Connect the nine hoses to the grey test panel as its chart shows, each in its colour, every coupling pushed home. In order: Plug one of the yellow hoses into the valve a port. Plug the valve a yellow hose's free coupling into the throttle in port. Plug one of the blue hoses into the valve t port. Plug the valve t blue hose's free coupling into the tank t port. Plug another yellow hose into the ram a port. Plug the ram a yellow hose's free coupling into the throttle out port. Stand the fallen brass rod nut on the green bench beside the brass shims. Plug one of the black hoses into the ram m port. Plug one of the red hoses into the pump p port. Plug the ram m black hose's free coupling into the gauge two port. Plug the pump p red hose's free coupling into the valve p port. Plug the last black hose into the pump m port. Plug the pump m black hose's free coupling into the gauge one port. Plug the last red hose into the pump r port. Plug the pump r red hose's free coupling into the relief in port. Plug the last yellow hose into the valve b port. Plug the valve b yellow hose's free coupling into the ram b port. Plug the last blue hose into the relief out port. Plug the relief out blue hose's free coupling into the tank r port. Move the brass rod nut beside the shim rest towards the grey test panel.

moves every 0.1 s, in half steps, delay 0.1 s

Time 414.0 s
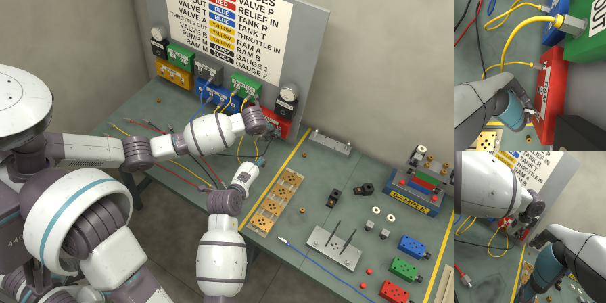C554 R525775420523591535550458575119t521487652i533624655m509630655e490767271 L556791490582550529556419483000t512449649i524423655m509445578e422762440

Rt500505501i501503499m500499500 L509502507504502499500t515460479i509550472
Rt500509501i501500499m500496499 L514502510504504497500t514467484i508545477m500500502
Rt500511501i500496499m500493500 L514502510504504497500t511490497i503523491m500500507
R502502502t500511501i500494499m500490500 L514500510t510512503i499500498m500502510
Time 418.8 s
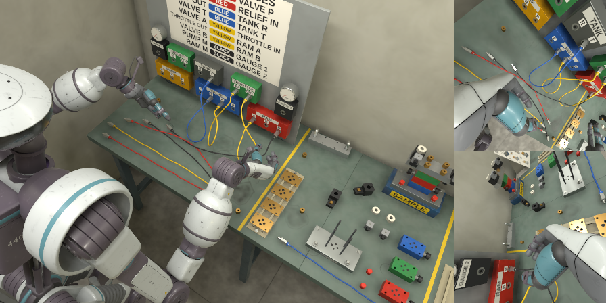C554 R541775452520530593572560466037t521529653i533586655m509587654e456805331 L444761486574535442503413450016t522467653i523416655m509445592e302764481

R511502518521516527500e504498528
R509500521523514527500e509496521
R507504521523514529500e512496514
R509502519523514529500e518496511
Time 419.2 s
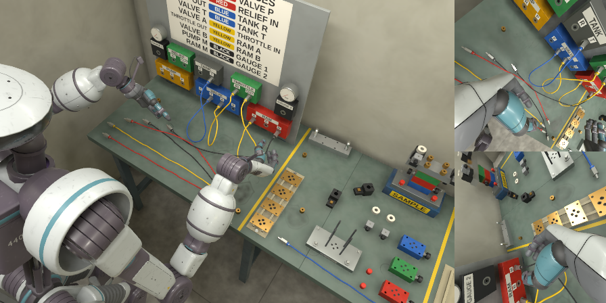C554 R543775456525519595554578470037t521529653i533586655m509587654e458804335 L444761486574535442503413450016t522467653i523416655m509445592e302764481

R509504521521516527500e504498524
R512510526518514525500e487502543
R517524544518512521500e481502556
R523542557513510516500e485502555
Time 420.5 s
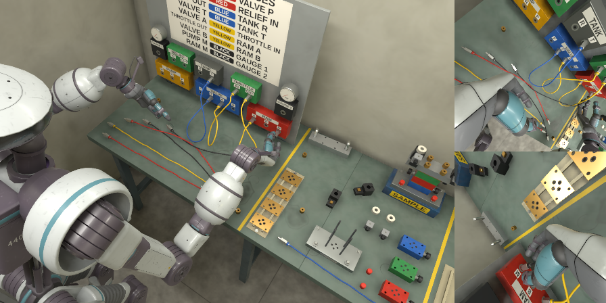C554 R553789477536508593528594481037t521529653i533586655m509587654e457803354 L444761486574535442503413450016t522467653i523416655m509445592e302764481

hold
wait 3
R498510514
R499518529500498502500
R502516536
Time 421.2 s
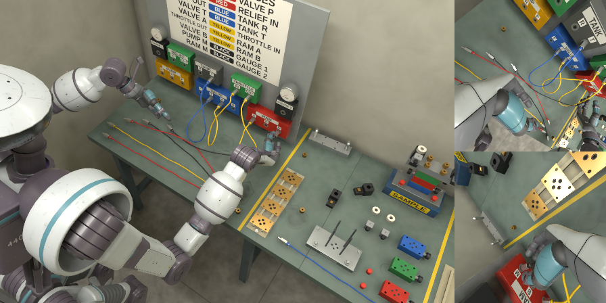C554 R552791479536508593528594481037t521529653i533586655m509587654e457803355 L444761486574536442503413450016t522467653i523416655m509445592e302764481

R505510532
R503506518
R501500506
hold
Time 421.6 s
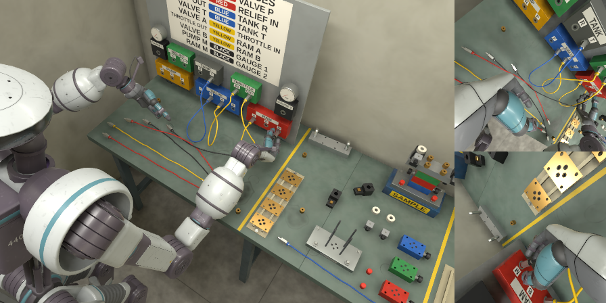C554 R553793485535508593528594481037t521529653i533586655m509587654e457802360 L444761486574535442503413450016t522467653i523416655m509445592e302764481

hold
Rt500501500i500497500m500498500
Rt500505500i500494500m500495500
Ri500494500m500495500
Ri500494500m500495500
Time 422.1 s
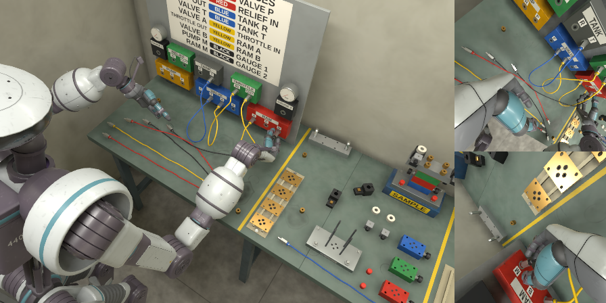C554 R553793485535508593528594481033t521531653i533584655m509585655e457802360 L444761486574535442503413450016t522467653i523416655m509445592e302764481

Rt500503500i500494500m500495500
Rt500503500i500494500m500495500
Rt500503500i500498499m500495500
Rt500504500m500495500
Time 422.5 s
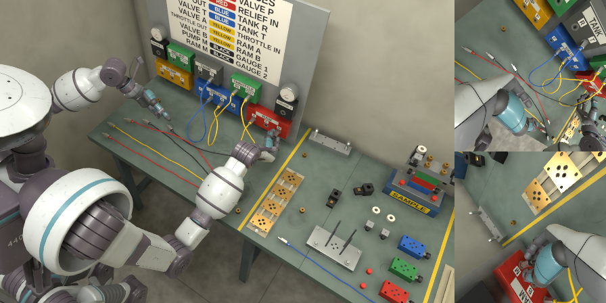C554 R553793484535508593528594481022t522535653i534577655m509578655e457802360 L444761486574535442503413450016t522467653i523416655m509445592e302764481

Rt500504500m500495500
Rt500504500m500495500
Rt500504500i500501500m500494499
Rt500504500m500494499
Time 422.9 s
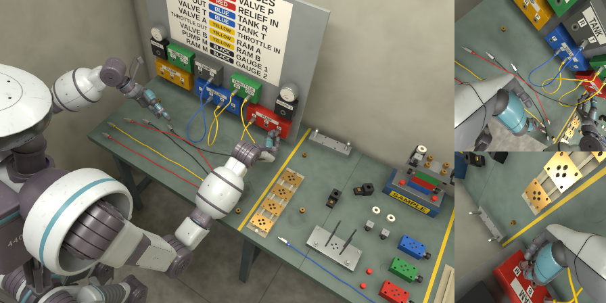C554 R553793485535508593528594481015t522539653i534576654m509574655e457802360 L444761486574535442503413450016t522467653i523416655m509445592e302764481

Rt499504500m500494499
Rt499504500i500501500m500495500
Rt500504500
Rt501505499i500498500m500498499
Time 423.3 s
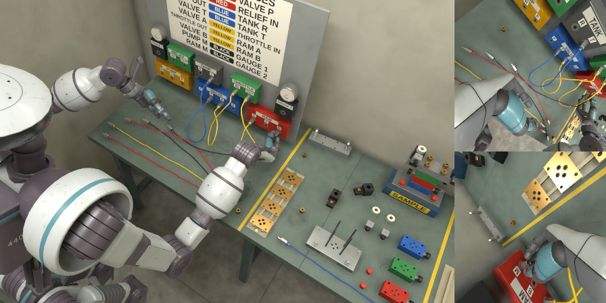C554 R553793485535508593528594481008t521544653i534577654m509567655e457802360 L444761486574535442503413450016t522467653i523416655m509445592e302764481

Rt502518493i499491497m499492495
Rt503531487i498484495m498485492
Rt502525490i498487496m499488494
hold
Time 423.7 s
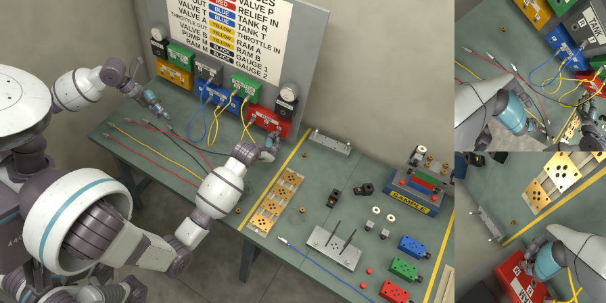C554 R553792484535508593528594481000t521551651i534576654m508561652e457802360 L444761486574535442503413450016t522467653i523416655m509445592e302764481

Rt503517493i498490497m500495497
Rt502518493i497488497m499494498
Rt502519492i497488496m499494497
Rt502520492i497487496m499493497
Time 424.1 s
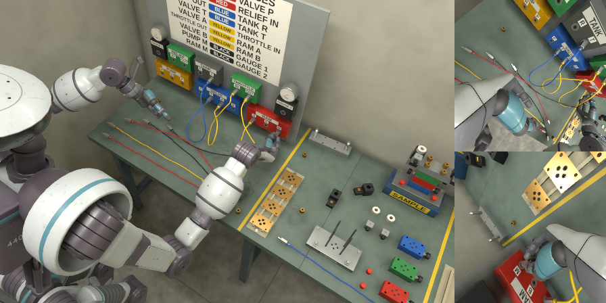C554 R553792484535508593528594481000t522552651i535575654m508560652e457802360 L444761486574535442503413450016t522467653i523416655m509445592e302764481

R503502504t502521491i497487495m499492496
R503502506t503522491e508498501
R503502508t502519492i497488496m500493496e510498500
R506502509500500502500t502515494i498490497m500495497
R508502509506500509500t501511497i498493498m500498499
R508504511513500518500
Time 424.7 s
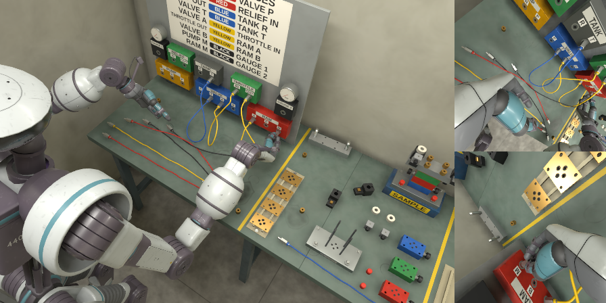C554 R553792484535508593527594482000t522551651i535575654m509560652e458802359 L444761486574535442503413450016t522467653i523416655m509445592e302764481

R508506511516500524500t501513496i498491498m500497499
R510506513513498520500t501514494i498490497m500496498
R508504515501498504500t502516494m500495498
R509502517488500486500
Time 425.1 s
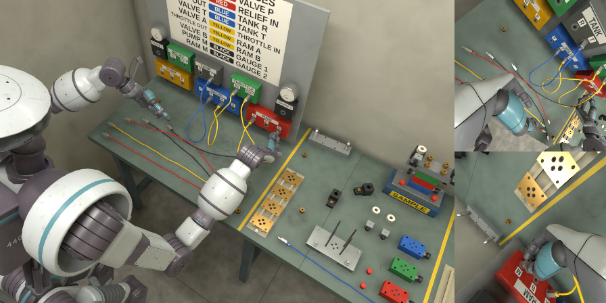C554 R553792484534504594514599491000t522551652i535575655m509560652e457802361 L444760486574535443503413450016t522467653i523416655m509445592e302764481

R509502519482500475500t502518494i497489497m499495498e514496502
R509502521481500473500e516496499
R509502521482500475500t502520492i497488496m499494497
R509502517486500478500
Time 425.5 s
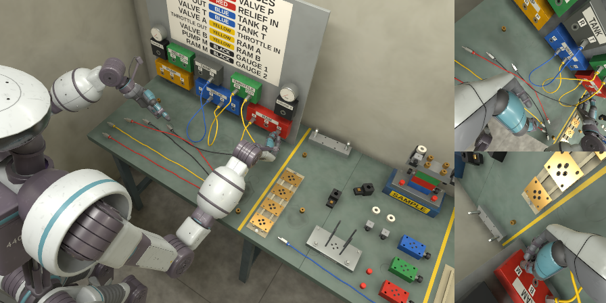C554 R554792485535508593528594481000t522551652i534575655m508559652e459802360 L444760486574535443503413450016t522467653i523416655m509445592e302764481

R511504517497500496500
R513506518511500517500t502518493
R515506518516500526500t501514495i498490497m500496498
R515506518516498524500t502516494e510492515
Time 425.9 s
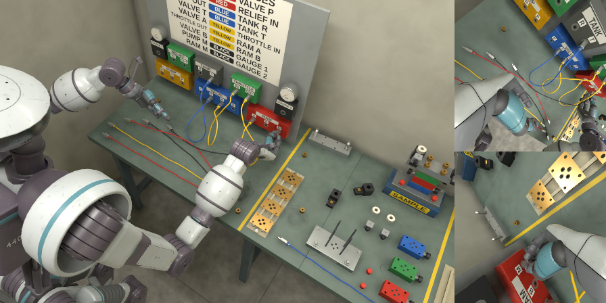C554 R554792486536510593533592477000t522551652i534575655m508559652e458802361 L444760486574535443503413450016t522467653i523416655m509445592e302764481

R516506522505498507500e514492510
R516504524492500489500t502513496i498492498m500497499e514494510
R516504524492500487500t501509497i498495498m500499500
hold
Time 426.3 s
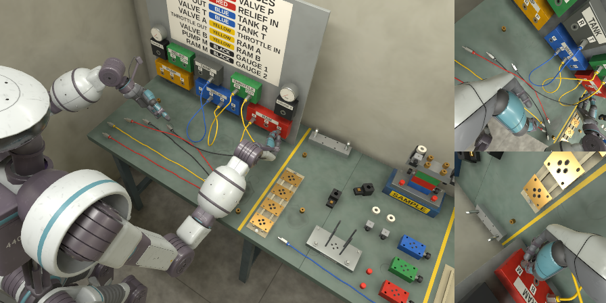C554 R554792486535508593525595483000t522550652i535574654m508559652e459801361 L444760485574535443503414450016t522467653i523416655m509445592e302764481

Rt501512496i498494498m500499500
R513502520t501514496i498493499
R511502518t501515495i498493498
R508502513t501516494m501500501
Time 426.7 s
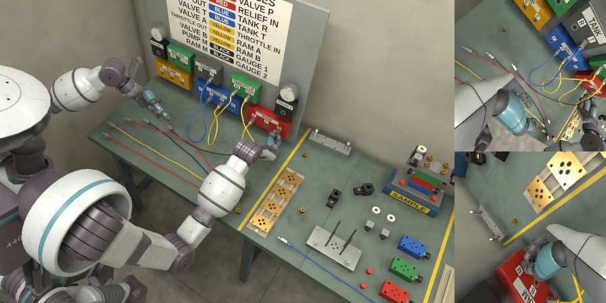C554 R554792486535509593527594481000t522548653i534573654m508556650e459801361 L444760486574535443503413450016t522467653i523416655m509445592e302764481

R505502505
R500502500t501518493i498491497m500499500
R497502494
Rt501519493i497490497m500498499
